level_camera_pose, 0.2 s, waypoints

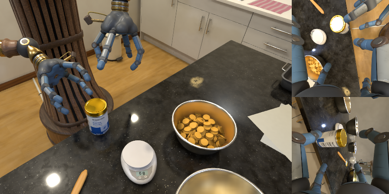R -244 533 572, 74 35 -58, -38 -50 -78, 149, tips 0 -84 179, 84 0 179, 0 84 179, -84 0 179. L -87 432 641, -5 92 -39, -96 6 26, 105, tips 0 65 179, 143 0 161, 0 -59 178, -143 0 161. Camera 672, 3 68 73, 100 -4 0
R439633393574535442462450422149t500500500i500500500m500500500r500500500 L478608410495592461404506526105t500500500i500500500m500500500r500500500

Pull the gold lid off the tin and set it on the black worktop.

R439638394581521445465442427149 L473610403496590457402505520110t500499500i505500496m500495500r495500496
